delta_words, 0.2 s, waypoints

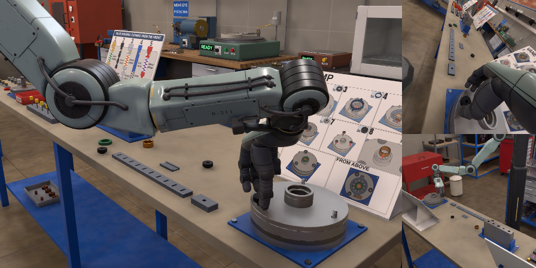R 112 349 703, 0 100 0, -18 0 98, 51, tips 20 18 149, 31 89 150, 8 88 150, -13 48 80. Base. Camera 430, 0 31 95, 100 0 0

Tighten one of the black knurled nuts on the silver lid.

R left 2 down 1 away 2 tipaway 0 close 15t500510499i500500500m500500500r500500500 B500500500
